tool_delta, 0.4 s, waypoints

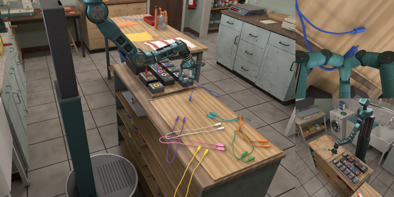R 264 741 1330, 5 96 -28, -80 -13 -59, 2, tips 0 -10 136, 6 3 132, -9 5 136. Base. Camera 1717, 1 54 84, 100 -1 0

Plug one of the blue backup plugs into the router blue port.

R455451448538473478498t500512491i490494492m516491486 B500500500
